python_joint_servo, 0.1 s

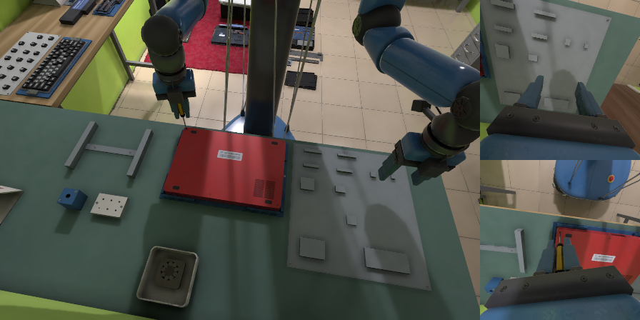R joints -1 -14 118 0 -103 -17, 345 -209 101, 1 0 -100, -31 95 0, 18. L joints 17 9 98 0 -108 -17, 473 337 136, 0 1 -100, 0 100 1, 63. Torso joints 788. Base. Camera 789 14 633, -51 -7 -86, -16 99 2
right.servo_j([-0.024, -0.250, 2.053, -0.002, -1.794, -0.289])
right.gripper.move(0.018)
left.servo_j([0.296, 0.166, 1.719, -0.004, -1.879, -0.300])
left.gripper.move(0.063)
torso.move(0.788)
base.move(0.000, 0.000, 0.000)

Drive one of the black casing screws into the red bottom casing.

right.servo_j([-0.023, -0.242, 2.040, 0.000, -1.801, 0.190])
right.gripper.move(0.000)
